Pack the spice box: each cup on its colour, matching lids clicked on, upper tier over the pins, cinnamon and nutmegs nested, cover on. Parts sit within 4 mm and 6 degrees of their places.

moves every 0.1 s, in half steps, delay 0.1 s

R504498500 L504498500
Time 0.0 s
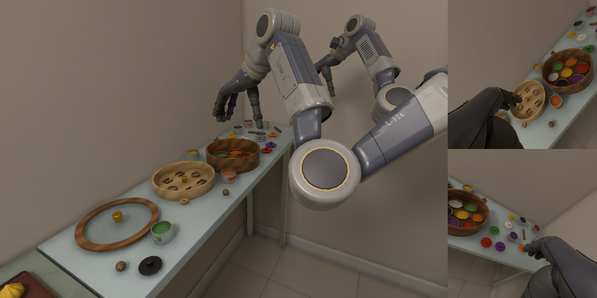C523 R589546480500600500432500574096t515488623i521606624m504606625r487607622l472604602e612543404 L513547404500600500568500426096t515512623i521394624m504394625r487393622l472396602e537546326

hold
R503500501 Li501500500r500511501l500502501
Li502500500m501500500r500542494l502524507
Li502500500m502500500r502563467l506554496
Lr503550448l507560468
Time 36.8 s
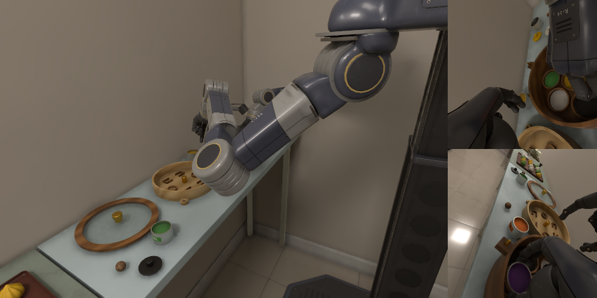C523 R520601464500600500422500438043t515515624i524573626m506573625r490543556l478541551e608551518 L482583457473596496512500401073t515497624i524409626m506409625r490460566l479461560e500558359

R502498499t500499500i500501500m500501500 L467514570500502500500
Rt500498500i500502500m500502500 L460522586e487472573
Rt500497500i500503500m500503500 L456528591e491470579
R502494499t500496500i500504500m500504500 L458528587e501474581
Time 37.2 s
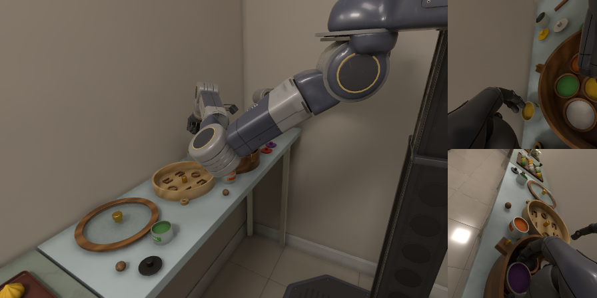C523 R520601465500600500422500438048t515512624i524575626m507575625r490543556l478541551e608550518 L474587473473596496511499401073t515497624i524409626m506409625r490460566l479461560e497553371

R502472499t500490500i500514500m500513501r500498504l500500503 L469530567e508484565
R504450500i499514500m500514501l500499503 L481530543e510492545
R520440511501498502500t500495500m500510500r500498507l501498506 L490518519
R539442531504494502500r500500504l500499504
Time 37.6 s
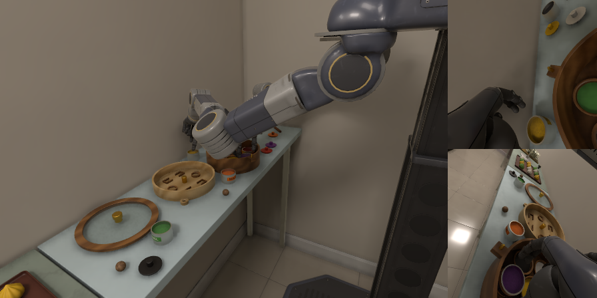C523 R521594465500600500422500437070t515503624i524589626m507588626r490541559l478541554e607548519 L468594486473596496511499401073t515497624i524409626m506409625r490460566l479461560e498549385

R560450551506488506500r500500502l500500503e569470515 L501498497
R574458563510480508500m500501500r500500502l500500502e591474509
R581470571511478510500e600482497
R579478568510478508500r500500502e597488487
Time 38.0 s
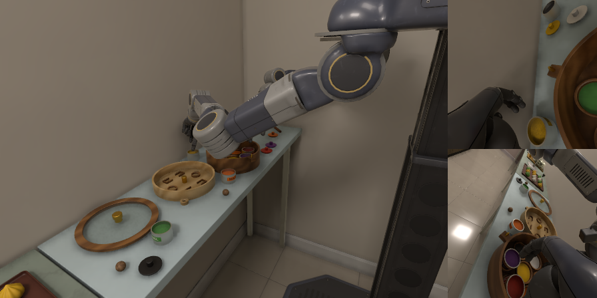C523 R532585475495600504428499431073t515503624i523591626m507590625r490541563l478540557e622542522 L468594487473596497511500401073t515497624i524409626m506409625r490460566l479461560e498549386

R563494553507484505500r500500502l501500501e575496482
R542508536504492502500e550504482
R519510517
R505504504
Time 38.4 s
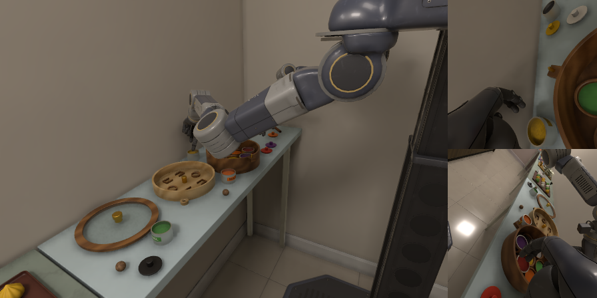C523 R546583488489599508436499423073t515503624i523591626m507591625r490541566l479540559e640541519 L468594487473596497511500401073t515497624i524409626m506409625r490460566l479461560e498549386

hold
hold
R502498496
hold
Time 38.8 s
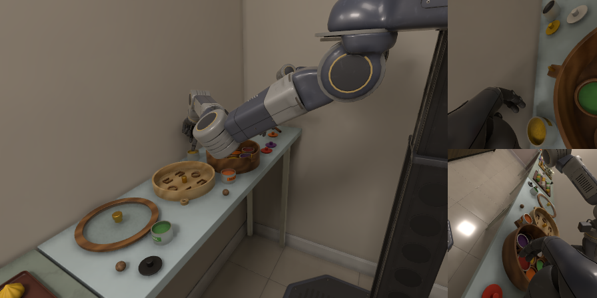C523 R546584488489599508436500423073t515503624i523591626m507591625r490541566l479540559e641542518 L468594487473596497511500401073t515497624i524409626m506409625r490460566l479461560e498549386

L501508497t500494500i500504500m500505500
L499524498
L498534497t500494500i500504500m500505500
L501536497t500495500i500504500m501505500
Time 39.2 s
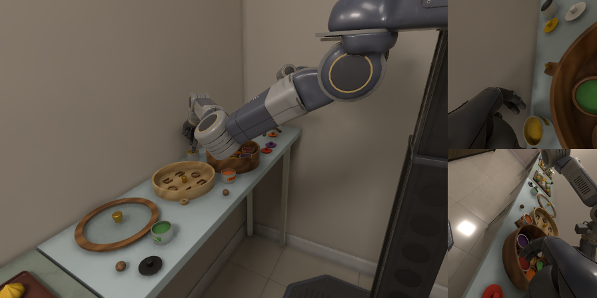C523 R546583488489599508436500423073t515503624i523591626m507591625r490541566l479540559e641541518 L468598487473596496511499401064t515492624i524413626m506414625r490460566l479461560e499550386

L501528497t500495500i500505500m501505500
L501516497t500496500i500505500m500505500
L501506497t500496500i500505500m500505500
Lt500496500i500505500m500505500
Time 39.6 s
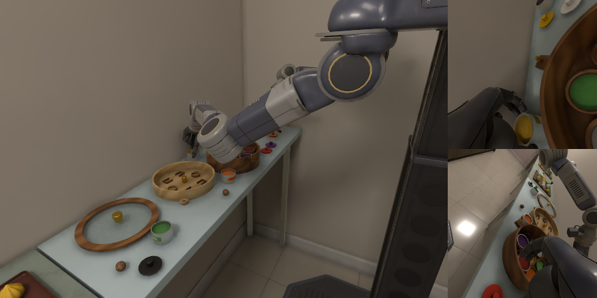C523 R546583488489599508436500423073t515503624i523591626m507591625r490541566l479540559e641541518 L467603486473596497511500401053t515487624i524418626m506420625r490460566l479461560e500553386

Lt500496500i500505500m500505500
Lt499501500i500505500m500501500
Li500505500
Lt500497500i500501500m500502500
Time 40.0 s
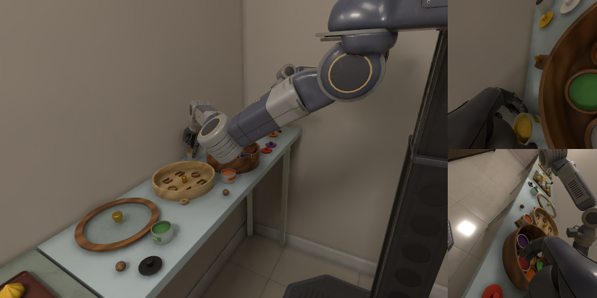C523 R546583488489599508436500423073t515503624i523591626m507591625r490541566l479540559e641541518 L468603487473596497511500401048t515486624i524424626m506423626r490460566l479461560e500553386

Lt501488499i499503500m500505499r500500498l500500498
Lt502481498i499506499m500508498r500500497
Lt502482497i499508498m500509497r500500497l500500497
Lt501482497i499510498m500511497r500500497
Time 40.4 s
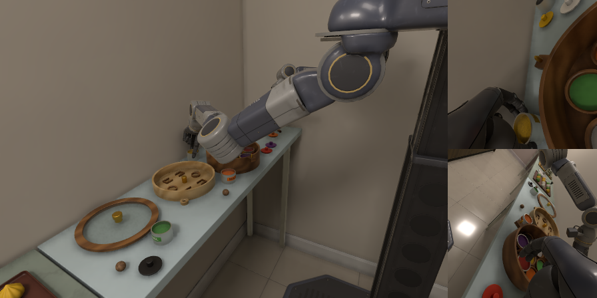C523 R546583488489599508436500423073t515503624i523591626m507591625r490541566l479540559e641541518 L468603486473596497511500401045t515484625i524424626m506424625r490460564l479461558e500553386

Lt501482497r500500497l501499497
Lr500500497
L502488496r500500497l501499498
L502466496r500499497l500500498
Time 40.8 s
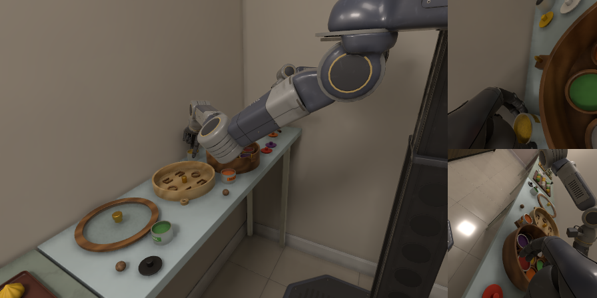C523 R546583488489599508436500423073t515503624i523591626m507591625r490541566l479540559e641541518 L468603486473596496511499401044t515484625i524425625m507425625r490460560l479460555e500553386

L510440494501502502500
L525418492503508501500m499509498r500499498l500500498e481474488
L543418486500514500500e481476483
L562432480500516500500e487488482
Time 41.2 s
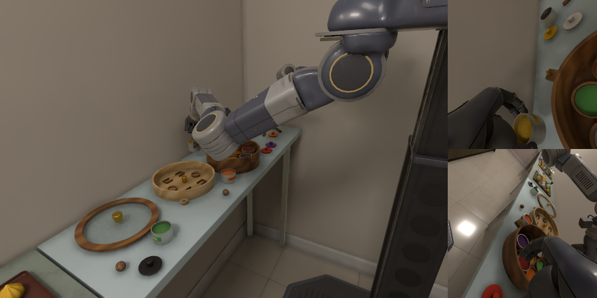C523 R546583488489599508436500423073t515503624i523591626m507591625r490541566l479540559e641541518 L471589486472596499507501400044t515484625i524425625m506425625r490459557l479460552e498550384

L581456476500516500500r499499499l500499499e494502478
L593478473500518500500
L597498471499518498500
L595514472499518498500r500498499
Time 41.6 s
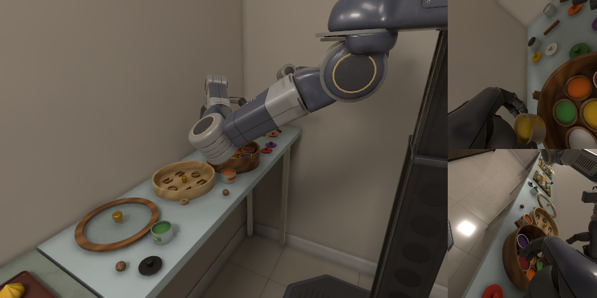C523 R546583488489599508436500423073t515503624i523591626m507591625r490541566l479540559e641541518 L489582481472596502494501400044t515484625i523425625m506425625r490458556l478459551e496550379

L587532475499518498500
L575552477500516500500e518532480
L555558484500512500500
L529554490
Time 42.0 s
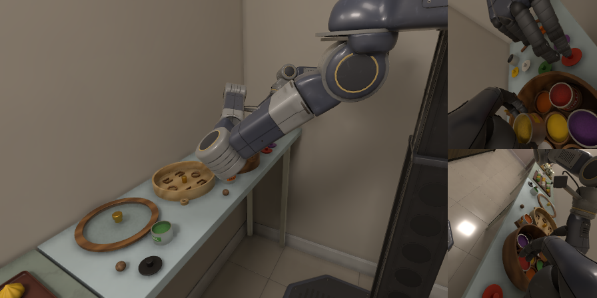C523 R546583488489599508436500423073t515503624i523591626m507591625r490541566l479540559e641541518 L507590476472596505482500402044t515484625i523425625m506425625r490457556l478459551e500557374

L511538496
hold
L501502497500502500500
L501498497
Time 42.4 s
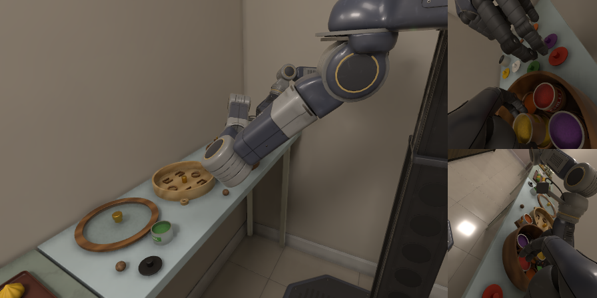C523 R546583488489599508436500423073t515503624i523591626m507591625r490541566l479540559e641541518 L509597476473596506480500402044t515484625i523425625m506425625r490457556l478459551e503561373

hold
L501502497
L501508497498500501500
L502514496
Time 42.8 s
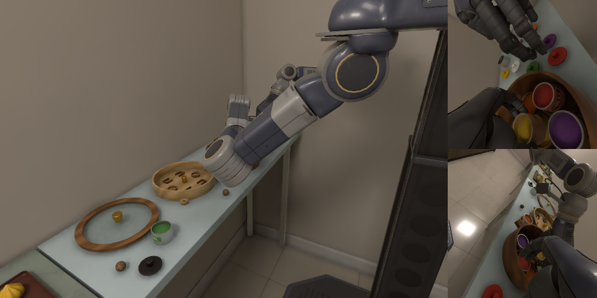C523 R546583488489599508436500423073t515503624i523591626m507591625r490541566l479540559e641541518 L509597476473596506480500402044t515484625i523425625m506425625r490457556l478459551e503561372

L503518498
L501518497
L501514497
L499512498
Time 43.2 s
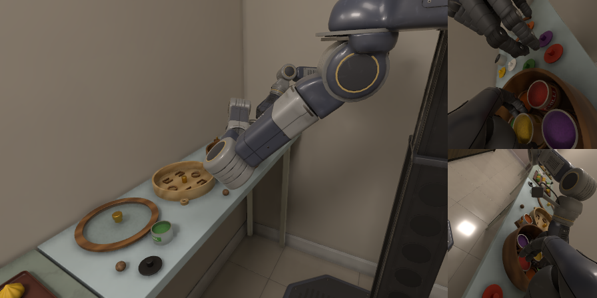C523 R546583488489599508436500423073t515503624i523591626m507591625r490541566l479540559e641541518 L509601475472596505480499402044t516484625i523425625m506425625r490457556l478459551e504562372

hold
hold
L501502497t500485497i500506499m500506498
Lt500495500i500502500m500502500
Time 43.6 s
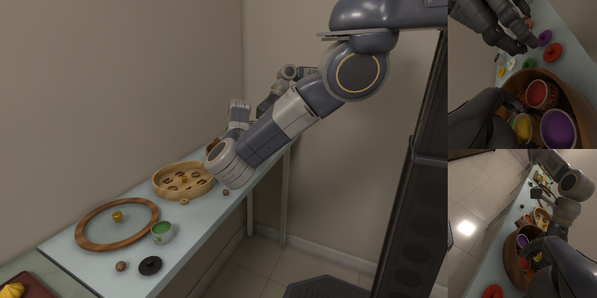C523 R546583488489599508436500423073t515503624i523591626m507591625r490541566l479540559e641541518 L509602476472596505480499402044t515484625i523425625m506425625r490457556l478459551e504563372

Lt500501500i500499500m500499500
L501500497t501502500i500498500m500498500
Lt501503500i500497500m500497500
L501496497t501504500i500496500m500496500
L501476497t500510500i500488500m500488500r500502504l500500503
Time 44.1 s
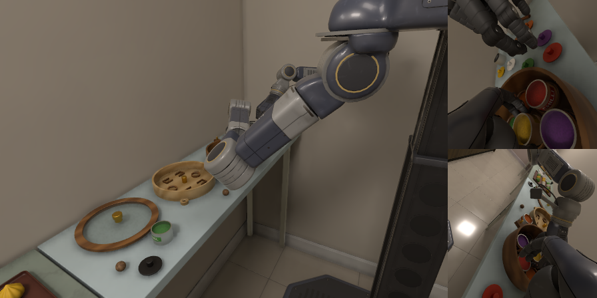C523 R546583488489599508436500423073t515503624i523591626m507591625r490541566l479540559e641541518 L509602476472596505480499402049t515487624i524423625m506422625r490457556l478459551e504563372

L498454492500500500500t500510500i500488500m500488500r500501503l500501503
L488446472t500507500i500491500r500502507l501502506
R497498495 L475448445499498498500t500502500r500501504e482484457
R482498478 L464460422499496498500r500500504l500500503e490492432
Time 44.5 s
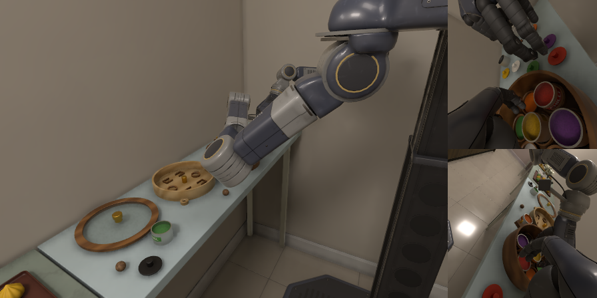C523 R546583488489599508436500423073t515503624i523591626m507591625r490541566l479540559e641541518 L508594473472596505480499402072t515497625i524410625m506410625r490458560l478460555e502561371

R465496456 L458474409501494497500r500500502l500500502e503502417
R447498433 L455486403500492496500r500500502l500500502e514508413
R435500420 L454492402500490496500e523510412
R429500414 L454496402500490496500r500501501e531510415
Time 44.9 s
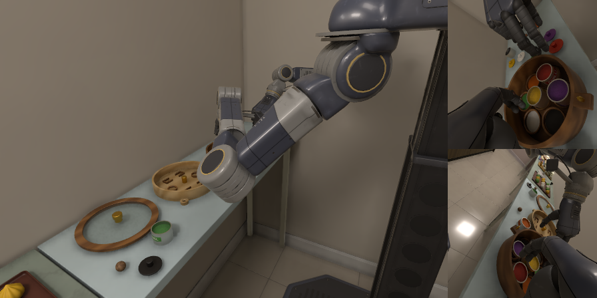C523 R541583482490599508436500423073t515503624i523591626m507591625r490541566l479540559e631541521 L501588458474596504483500401073t515497625i524409626m506409625r490459564l478461558e503561354

R428500412 L456500401500490496500r500501501e537506421
R430502411 L457500402499490494500
R431504413 L455502403499490494500r500500501
R431506413 L455502403500490496500
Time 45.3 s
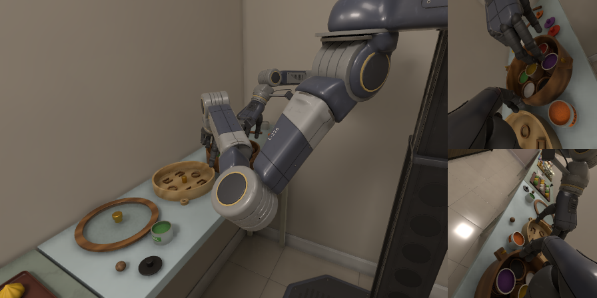C523 R523584462490599509436500423073t515503624i523591626m507591625r490541566l479540559e606541522 L490588434478597502491500400073t515497625i524409626m506409625r490460566l478461559e511563335

R432512415e393500463 L455504403498490497500
R436520422e406502458 L456504405498490497500
R445530433e425508456 L456504405500490496500
R466538457 L456504405500490496500
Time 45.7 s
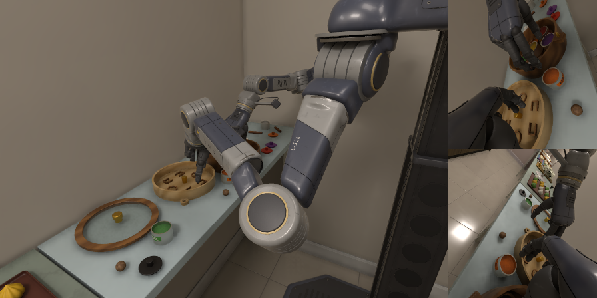C523 R508587443490599509436501423073t515503624i523591626m507591625r490541566l479540559e582542514 L480588413480598501499500400073t515497625i524409626m506409625r490460566l478461559e521563323

R488540484 L456504405500490496500e530488464
R499526498 L456502405500490496500e523484468
L456502405498490497500
L457508407498492497500
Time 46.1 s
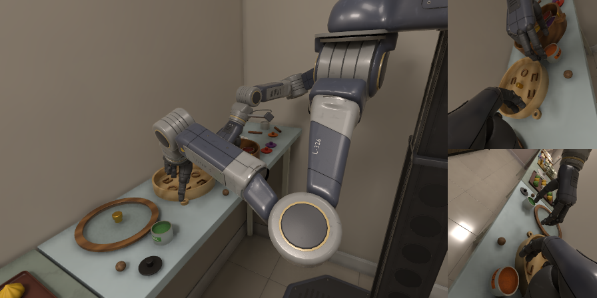C523 R503594437490599509436500423073t515503624i523591626m507591625r490541566l479540559e577545509 L471590394484599500505501400073t515497625i524409626m506409625r490460566l478461559e529561315

L459512410498494497500
R503500501 L469518430499496498500
L482520453500498500500e506496494
L491512477
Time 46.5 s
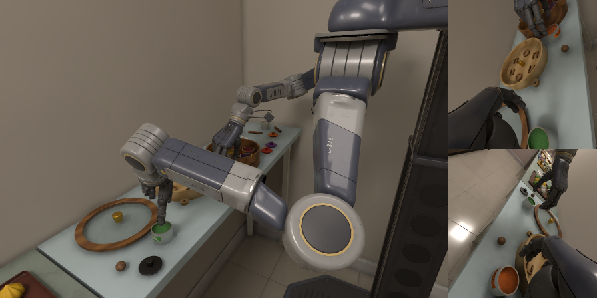C523 R502594437489599509436500423073t515503624i523591626m507591625r490541566l479540559e577545509 L461593373486599499511500401073t515497625i524409626m506409625r490460566l478461559e533560312

hold
hold
hold
L503500501
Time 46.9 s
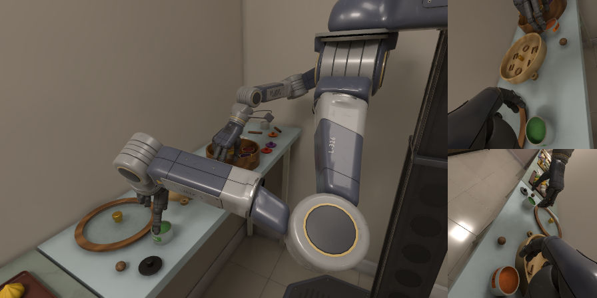C523 R503594437489599509436500423073t515503624i523591626m507591625r490541566l479540559e577545509 L459594370486599499511500401073t515497625i524409626m506409625r490460566l478461559e533560311

hold
R503506501t500505500i500497500m500495500
R503522501
R504534502t500505500i500497500m500495500
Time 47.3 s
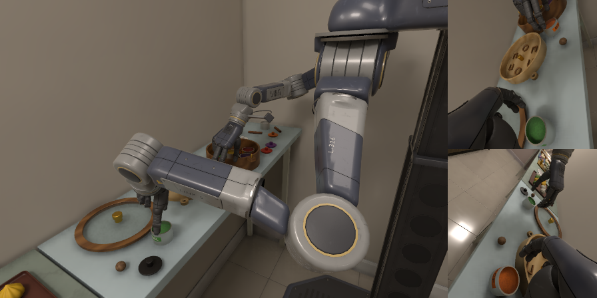C523 R502595437489599509436500423071t515504624i523590626m507590625r490541566l479540559e577545509 L459595370486599499511500401073t515497625i524409626m506409625r490460566l478461559e533560311

R504536502t500504500i500497500m500495500
R503528501t500504500i500497500m500495500
R503516501t500504500i500497500m500495500
R503506501t500504500i500497500m500495500
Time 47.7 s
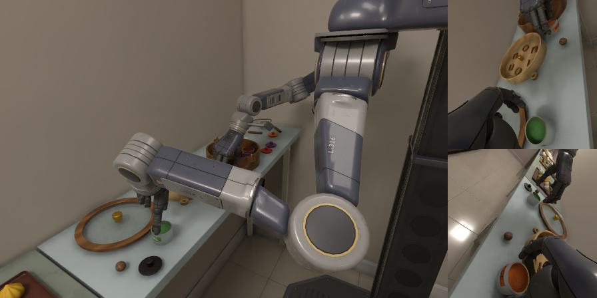C523 R503602438490599509436500423060t515510624i523586626m507583625r490541566l479540559e579549508 L459594370486599499511500401073t515497625i524409626m506409625r490460566l478461559e533560311

R503502501t500504500i500497500m500495500
Rt499504500i500496500m500495500
Rt499504500i500496500m500495500
Rt500504500i500496500m500498500
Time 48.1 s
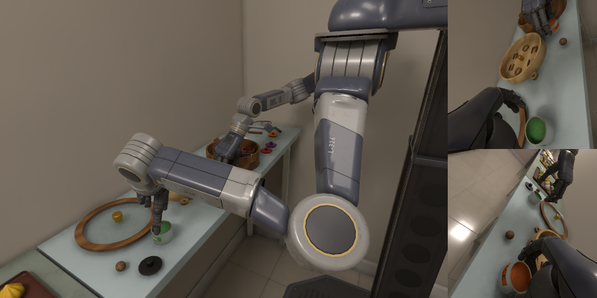C523 R503603438489599509436500423050t515514624i523582626m507577625r490541566l479540559e579550508 L459594370486599499511500401073t515497625i524409626m506409625r490460566l478461559e533560311

Rt500499500i500495500m500500499
Ri500495500
Ri500494500
Rt500504499i500498499m500499500
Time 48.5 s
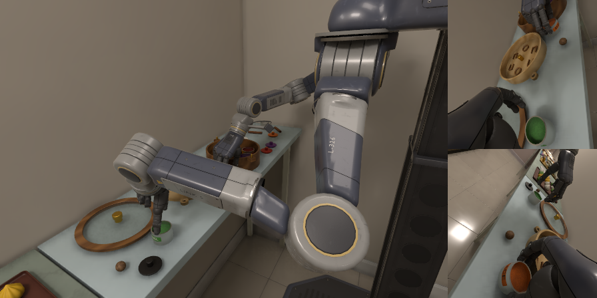C523 R503603438489599509436500423048t515514625i523577626m507576625r490541566l479540559e579550508 L459595370486599499511500401073t515497625i524409626m506409625r490460566l478461559e533560311

Rt501512499i500497499m500496500r500500498l500500499
Rt501519498i500494499m500493499r500500497l500500497
Rt501518497i499491498m500492498
R502486499t501518497i499489498m499491498r500500497l501500498
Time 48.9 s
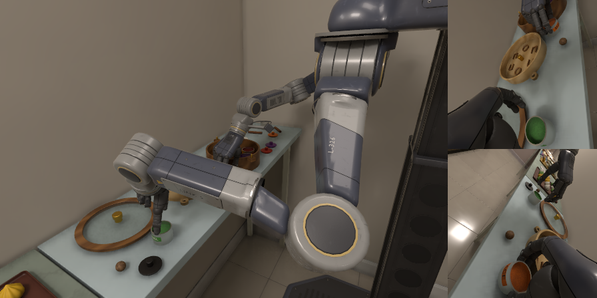C523 R503603438489599509436500423045t515515624i524576625m507575625r490541565l479540558e579550508 L459595370486599499511500401073t515497625i524409626m506409625r490460566l478461559e533560311

R502464499m499490498r500500497l501501498
R504440502l500500498e488468512
R506422506r500500497l500500498
R509426523500504500500
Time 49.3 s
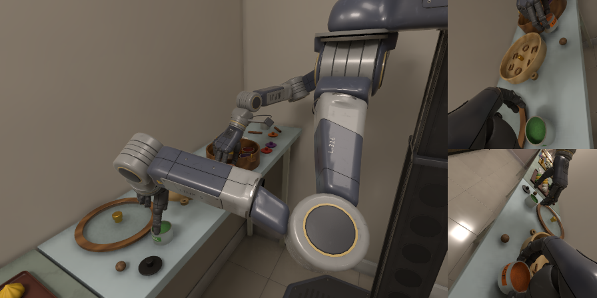C523 R502596438489599509436500423044t515516624i524576625m506574625r491541561l479540555e578546509 L459595370486599499511500401073t515497625i524409626m506409625r490460566l478461559e533560311

R512444549500512500500r499501497l500501498
R513464569500522500500
R515480573500530500500e543492526
R515492570500534500500r500501498l500501498e544494523
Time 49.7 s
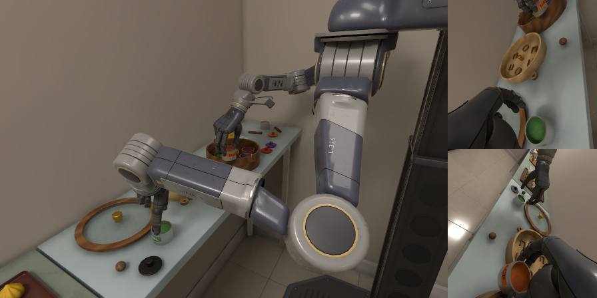C523 R504584447490599510430500429044t515516624i524576625m506574625r490541558l479541552e583541515 L459595370486599499511500401073t515497625i524409626m506409625r490460566l478461559e533560311

R514496568500534500500
R513500569500534500500
R513502569500536500500
R514504568500536500500
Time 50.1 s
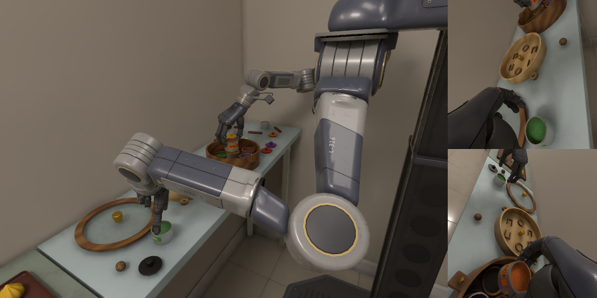C523 R507583462493599512414500449044t515516624i524575625m506574625r490542556l478542551e593542519 L459594370486599499511500401073t515497625i524409626m506409625r490460566l478461559e533560311

R514506568502534499500e536504509
R513510569502534499500e535504508
R513514569500534500500e533510501
R513522566500534500500e534516499
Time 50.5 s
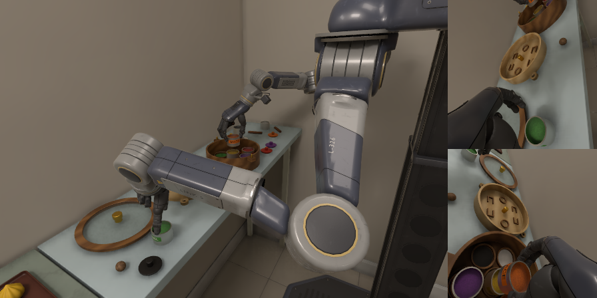C523 R509584477496599514403500474044t515516624i524575625m506574625r490542556l478542551e601543521 L460594370486599499511500401073t515497625i524409626m506409625r490460566l478461559e533560311

R514534564500530500500e532520495
R510542550500520500500
R505546525
R503536505
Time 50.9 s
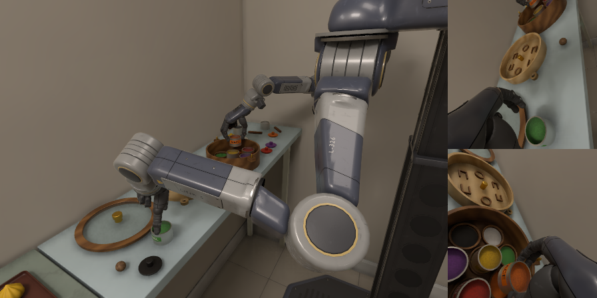C523 R512590490499599513400500494044t515516624i524575625m506574625r490542556l478542551e609548520 L460594370486599499511500401073t515497625i524409626m506409625r490460566l478461559e533560311

R503516501
hold
hold
hold
R503506501503500501500
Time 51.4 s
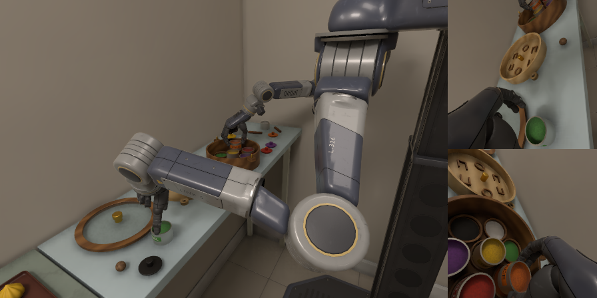C523 R512597491499599514400500495044t515516624i524575625m506574625r490542556l478542551e610550519 L460594370486599499511500401073t515497625i524409626m506409625r490460566l478461559e533560311

R503512501
R503516501
R503516501
R503514498
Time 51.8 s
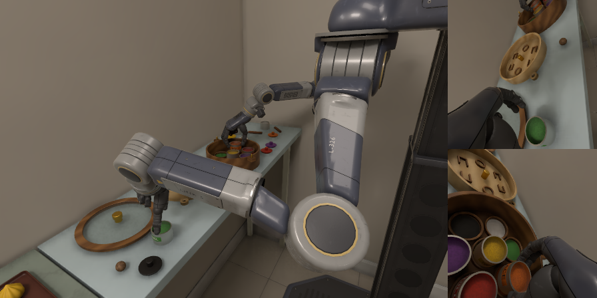C523 R512598492499599515400500495044t515516624i524575625m506574625r490542556l478542551e610551518 L460594370486599499511500401073t515497625i524409626m506409625r490460566l478461559e533560311

R502512499
hold
hold
R503500501t501514498i499492499m500493498r500501500 L503514501t500497500i500504500m501504500
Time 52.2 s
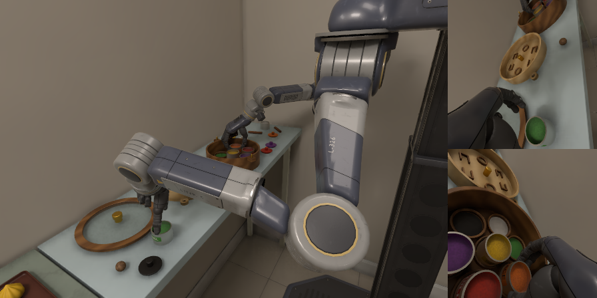C523 R512601492499599515400500495043t515516624i524575625m506574625r490542556l478542551e611553517 L460594370486599499511500401073t515497625i524409626m506409625r490460566l478461559e533560311

R503498501t500505500i500497500m500498500 L503530501t500496500m501505500
Rt500499500i500501500m500501500r500499500 L503536501t500496500i500504500m500505500
Rt500498500i500502500m500502500r500499500 L503532501t500496500i500505500m500505500
Rt500497500i500503500m500503500 L503522501t500496500m500505500
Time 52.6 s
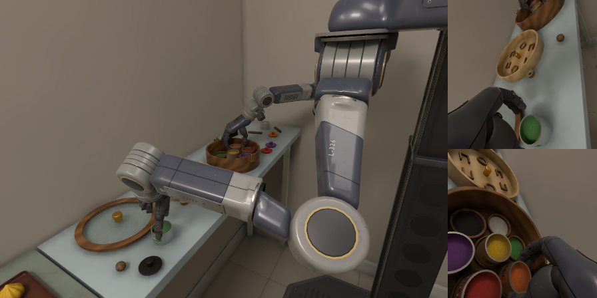C523 R512601492499599515400500495045t515515625i524576625m506575626r490543556l478542551e610553517 L460599370486599499511500401066t515494625i524413625m507413625r490460566l478461559e535562313

R502494499t500496500i500504500m500504500 L503510501t500496500i500505500m500505500
R502474499t500490500i500511500m500513500r500499502l500499503e493484508 L502502499t500496500i500505500m500505500
R503452501t500490500i500512500m500513500r500499506e490472515 L502500499t500496500i500505500m500505500
R504436502t500493500r500499505l501498506e491468517 Lt500496500i500505500m500505500
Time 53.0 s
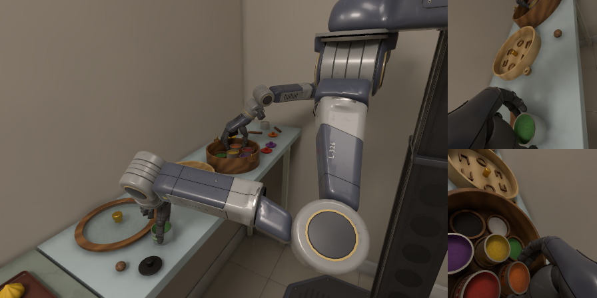C523 R512599492499599515400500495057t515509625i524582626m506581626r490541556l478541551e610551518 L460603370486599499511500401054t515489625i524419626m506420626r490460566l478461559e535563313

R508432509l500499503e496466516 Lt500496500i500505500m500505500
R523444535500502500500r500501504 Lt500496500i500505500m500505500
R538462566l500500502 Lt500499500i500501500m500501500
R547480584500506500500 Lt500492499i499503499m500503499r500500499l501500499
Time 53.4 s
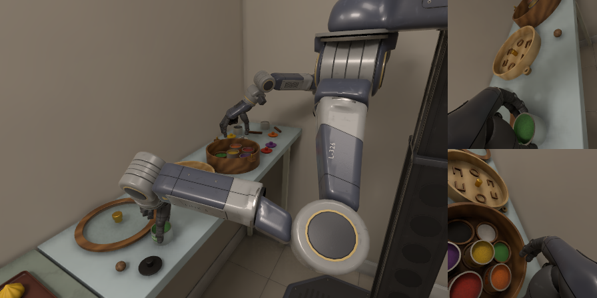C523 R514586495499599515400500496073t515502625i524591625m506591626r490541562l478540556e611545522 L460603370486599499511500401047t515487625i524425626m506425626r490460566l478461559e535563313

R551492591500510500500t500501500r500500502e568488502 Lt501485498i499506499m500506498r500500497l501500497
R552498593500512500500l501500502e568490497 Lt501481497i499508498m500508497
R552502593500512500500r500499501e560494493 Lt501483497r500500497
R552506593500512500500e554496489 Lt501482497i499510498m500510497r500500497l500500498
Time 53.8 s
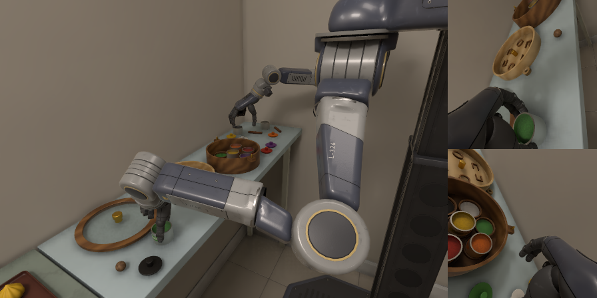C523 R524583514500599515400500502073t515503625i524591625m506591626r490541565l478540558e626542522 L460603370486599499511500401045t515485624i524425625m506426625r490460564l479461557e535564314

R550508594500512500500e547498489 L503496501i499510499r500500497l500500498
R551510591500512500500e540498488 L506478510r500500497l500499498
R551510591500512500500e535498489 L510458524r500500497l501499498
R552510593500512500500e529498490 L518450550500504500500
